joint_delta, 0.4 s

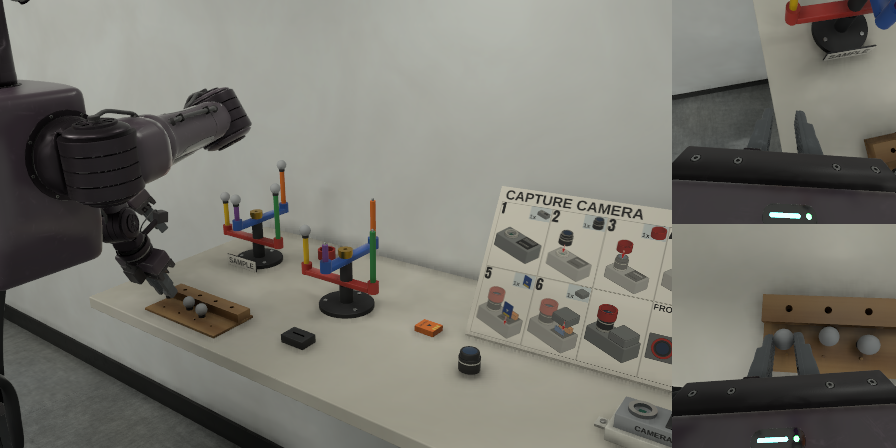R joints 93 -13 -118 101 -70 -31 19, 385 99 893, 50 6 -87, 12 -99 0, 23. L joints 99 74 -116 115 -43 -16 -72, 524 286 964, 51 -15 -85, -28 -96 0, 25. Torso joints 780. Base. Camera -416 -997 1483, 74 58 -33, 61 -79 -3

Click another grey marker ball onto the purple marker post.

R582646544635482531473477 B500500500
